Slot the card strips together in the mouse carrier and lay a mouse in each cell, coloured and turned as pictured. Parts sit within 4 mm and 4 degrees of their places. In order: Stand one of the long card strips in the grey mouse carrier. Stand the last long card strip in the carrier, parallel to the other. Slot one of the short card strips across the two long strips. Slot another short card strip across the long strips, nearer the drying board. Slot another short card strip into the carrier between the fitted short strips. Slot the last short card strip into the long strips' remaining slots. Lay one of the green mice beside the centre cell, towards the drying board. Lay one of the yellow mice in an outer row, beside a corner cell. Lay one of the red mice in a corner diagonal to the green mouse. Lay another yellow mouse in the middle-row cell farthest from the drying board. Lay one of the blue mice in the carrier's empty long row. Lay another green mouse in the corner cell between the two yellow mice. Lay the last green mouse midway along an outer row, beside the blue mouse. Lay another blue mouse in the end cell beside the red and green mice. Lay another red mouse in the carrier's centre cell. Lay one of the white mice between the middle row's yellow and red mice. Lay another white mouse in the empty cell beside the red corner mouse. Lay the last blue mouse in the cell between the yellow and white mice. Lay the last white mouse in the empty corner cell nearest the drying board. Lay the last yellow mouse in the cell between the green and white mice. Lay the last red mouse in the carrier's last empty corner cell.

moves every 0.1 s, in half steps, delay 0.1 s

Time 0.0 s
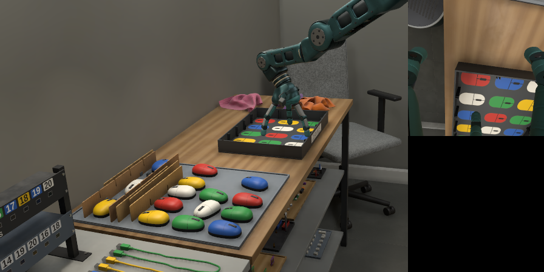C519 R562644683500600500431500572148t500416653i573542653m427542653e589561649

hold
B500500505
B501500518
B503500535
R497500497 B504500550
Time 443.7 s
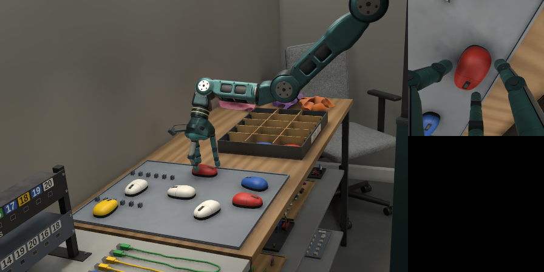C519 R489663665506600508554490584072t500452653i536521664m462522664e558600655

R500520500
R500510500
hold
hold
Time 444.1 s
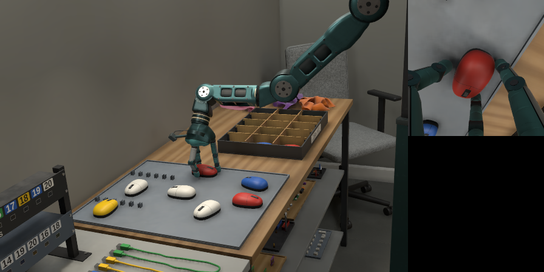C519 R489667665505600508554490584073t500452653i536521664m462522664e558599655

hold
Rt500515501
Rt500507504
Rt500507504
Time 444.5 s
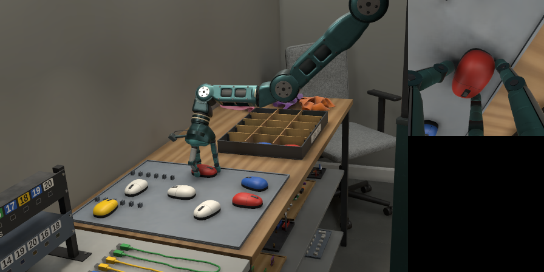C519 R489667665505600508554490584068t500459654i536521664m462522664e558599655

Rt500508503
Rt500508503
Rt500509502
R501502502t500513500
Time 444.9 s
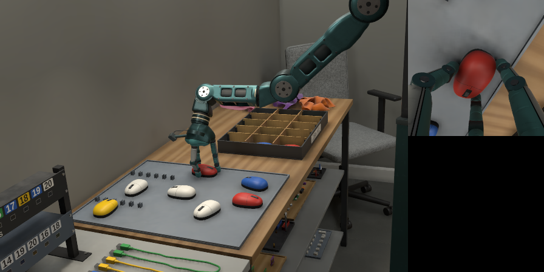C519 R489667664505600508554491584067t500462659i537521664m461522664e558599655

Ri498499500m502499500
Ri497498500m503498500
Ri495498500m505498500
Ri495498500m505498500
hold
Rm507496500
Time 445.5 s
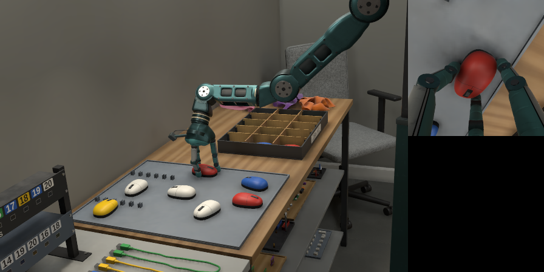C519 R489666664505600508553491584066t500464660i538522664m461522664e558599655

R501496502
R501488502m506496500
R501474502
R500462500
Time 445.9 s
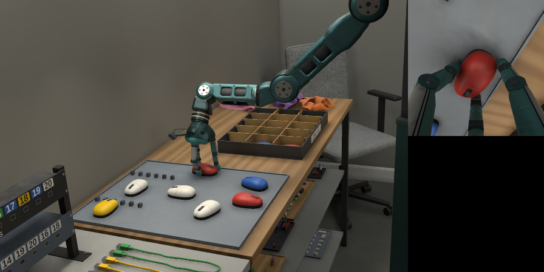C519 R489665665505600508553491584066t500464660i538522664m462522664e558600655

R500458500
R500462500
R500476500
hold
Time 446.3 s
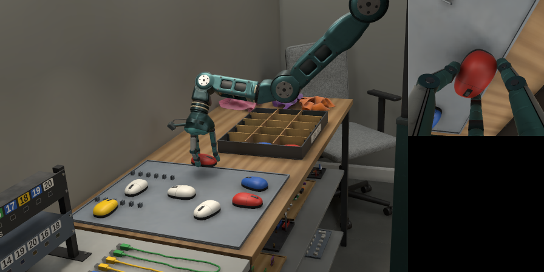C519 R489657665505600508554491584066t500464660i538522664m462522664e558600655

hold
hold
R500488500
R501476504500498500500
R506472517499492498500
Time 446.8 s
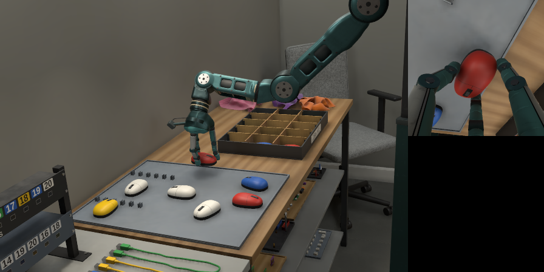C519 R489655665505600508554490584066t500464660i538522664m462522664e558600655

R509474535497482499500
R516480562497468499500
R522488587499454498500
R527496611504438499500
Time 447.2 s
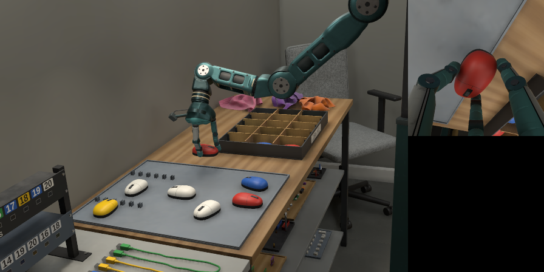C519 R491650672505600508541491591066t500464660i538522664m462522664e557597660

R531502620508426499500
R529504617511420503500
R529504608514420506500
R528504598516420505500
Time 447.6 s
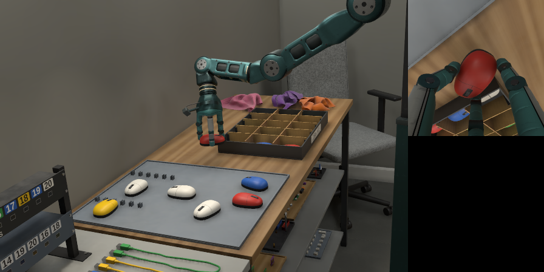C519 R497650698499599514491486599066t500464660i538522664m462522664e553585673

R526504588518420505500
R528502579518420503500
R532502574518420498500
R538498565515420493500
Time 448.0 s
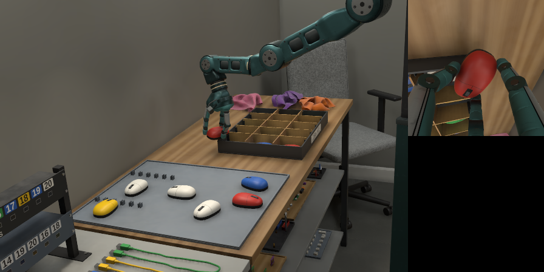C519 R503651718484596521438474574066t500464660i538522664m462522664e554580681

R546496557512420486500
R556496549508422479500
R564498542504424473500
R571496538501424470500
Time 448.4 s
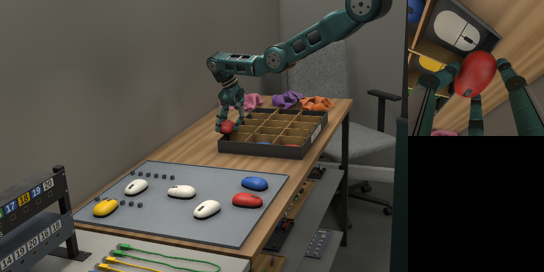C519 R514651731481597518405478523066t500464660i538522664m462522664e558583683

R576498534500424466500
R583500534498424469500
R588502532495424472500
R594502531495422478500
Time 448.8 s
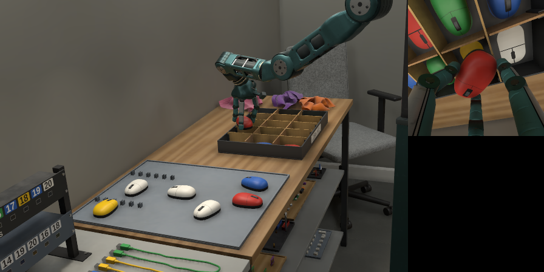C519 R531650739496599510405499468066t500464660i538522664m462522664e565591683

R596504530497422484500
R588504526498432488500
R574504520499444492500
R555504514499456496500
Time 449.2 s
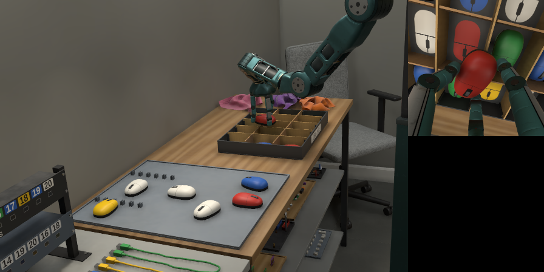C519 R551651745504600507437508422066t500464660i538522664m462522664e580605678

R539504509499468498500
R521500506502484499500
hold
hold
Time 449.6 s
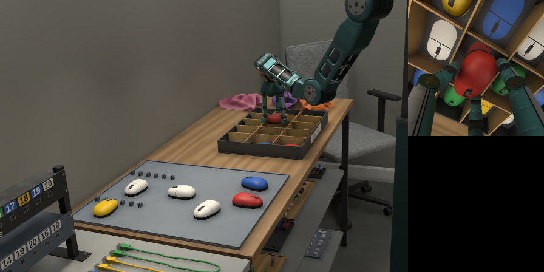C519 R560651748504600508458509410066t500464660i538522664m462522664e588610675

hold
hold
R499506498498500501500m508495500
R499516498t500507499m505497500
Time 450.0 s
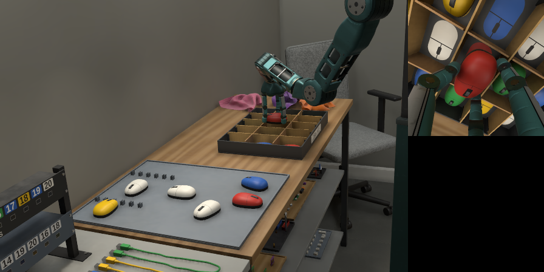C519 R560652748504600508458509410066t500464660i538522664m462522664e588610675

R499528498498502501500
R500538500t500507499
R500542500
R500540500m504498500
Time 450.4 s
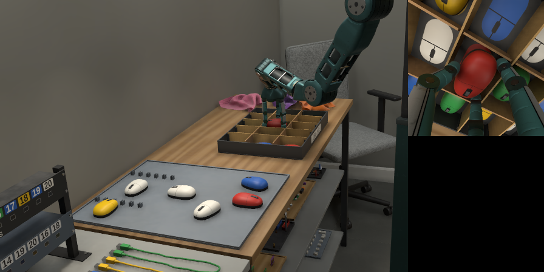C519 R560658747504600507458508410066t500464660i538522664m462522664e588611674

R500532500
R500524500
R500516500
R500510500
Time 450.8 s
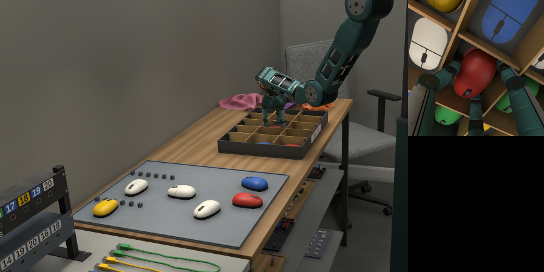C519 R560665747504600507457508410066t500464660i538522664m462522664e589611674

hold
hold
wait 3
Rt500499500m507496500
Rm504498500
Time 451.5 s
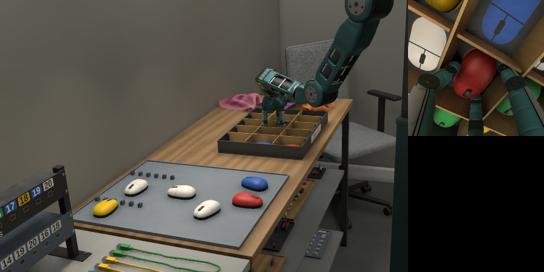C519 R560666747504600507458508410066t500464660i538522664m462522664e589611674

Rt500499500
R500500500t500499500i499499500m502498500
Rt500499500i500499500
Ri500499500
Ri500499500m501499500
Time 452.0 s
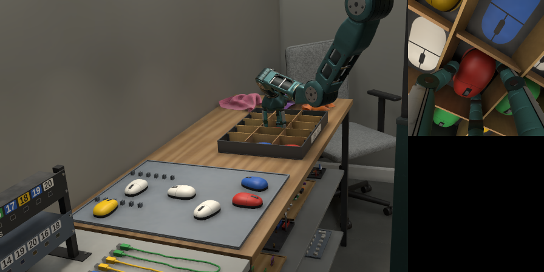C519 R560666747504600507458508410066t500462661i537521664m463522664e589611674

Ri500499500m501499500
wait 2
Rm503498500
Rm502499500
R500496500
R500494500
R500492500
R500488500m501499500
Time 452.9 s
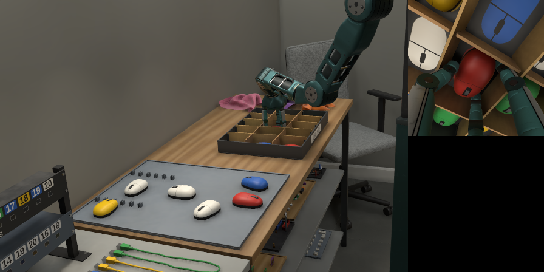C519 R560665747504600507458508410066t500461661i537521664m463521664e589611674

R500482500
R500476500
R500468500t500499500m502499500
R500462500
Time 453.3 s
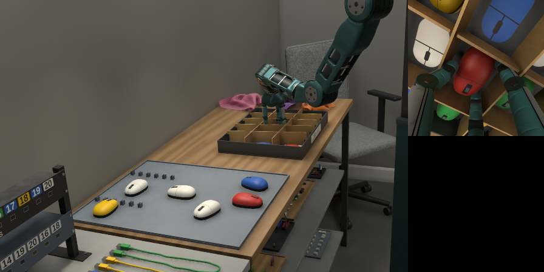C519 R560661747504600507458508410065t500461661i536521664m465520664e589611674

R500464500
R500470500
R500482500
hold
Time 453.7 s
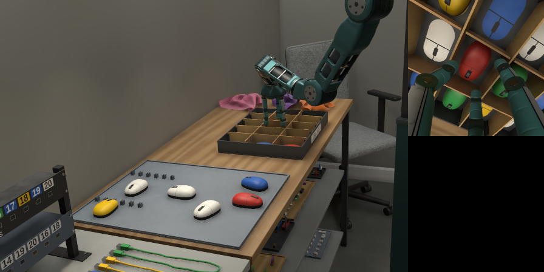C519 R560654747504600507457508410063t500460661i536521664m468519664e588611675

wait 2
Rt500503500
hold
Rt500503500
Rt500503500
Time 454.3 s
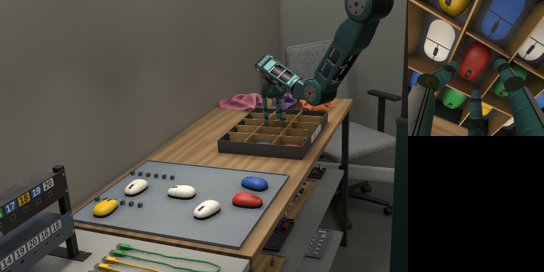C519 R560654747504600507458508410061t500463661i536521664m468519664e588610675

Rt500503500
Rt500503500
Rt500503500
Rt500503500
Rt500503499
Rt500503499
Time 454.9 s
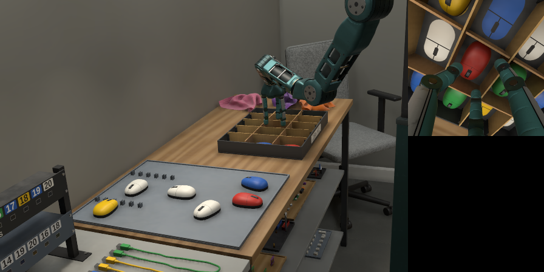C519 R560654747504600507458508410058t500468660i536521664m468519664e588610675

Rt500503499
Rt500503499
Rt500527490
Rt500527489
Rt500526488
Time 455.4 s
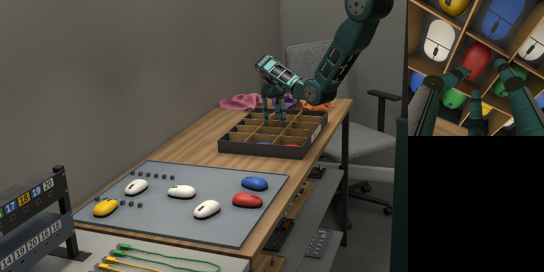C519 R560654747504600507458508410046t500485655i536521664m468519664e588610675

Rt500523484
Rt500522482
Rt500520480
Rt500516479
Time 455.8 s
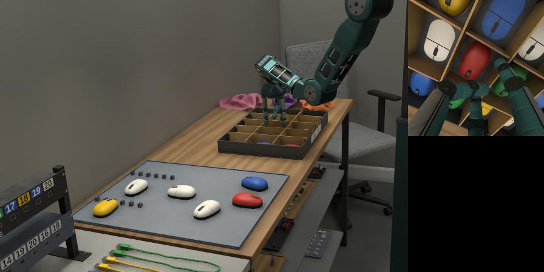C519 R560654747504600507458508410047t500516635i536521664m468519664e588610675

Rt500508490
Rt500504494
R501500502t500501496
R508500518497498503500t500501497
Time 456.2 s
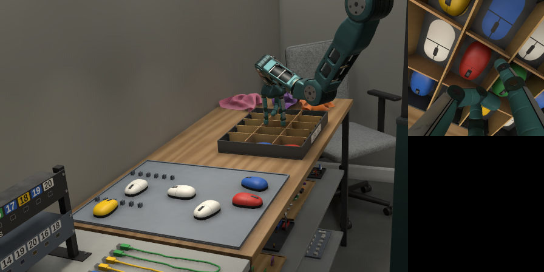C519 R560654747504600507458508410054t500527621i536521664m468519664e588610675

R515500535493496504500t500501497
R519498544491494505500t500501496
R519500544491494505500
R518500543490494503500t500500496
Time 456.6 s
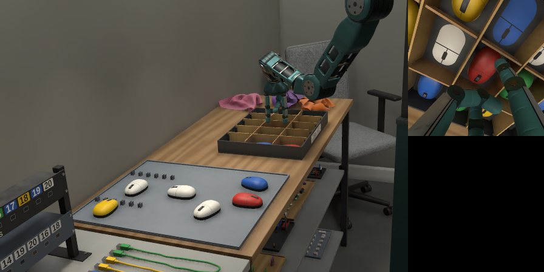C519 R563654755500600502461502408055t500528615i536521664m468519664e589608680

R517500539492496502500t500500496
R510502524497498503500t500501496
R504508507t500501495
R500518500t500501495
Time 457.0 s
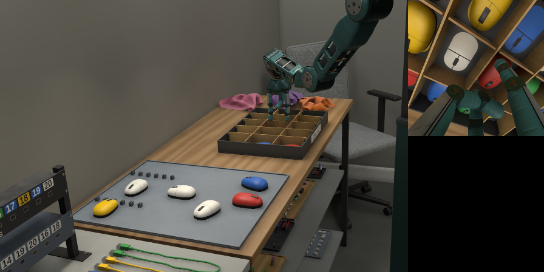C519 R566654761498600497463497407056t500529610i536521664m468519664e590603688

R500528500500500500500
R500532500
R500532500
R500528500t500500501
